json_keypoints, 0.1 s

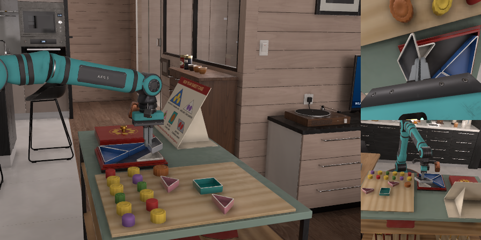R 698 368 89, 0 -1 -100, -98 -19 0, 3. Camera 666 -1063 512, 10 97 -23, 99 -10 1
{"arm": {"points": [698.4, 369.5, 209.4, 709.3, 370.6, 89.3, 687.2, 366.2, 89.4]}}

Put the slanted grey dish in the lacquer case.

{"arm": {"points": [684.1, 443.6, 202.7, 693.8, 445.4, 82.7, 674.2, 441.5, 82.7]}}
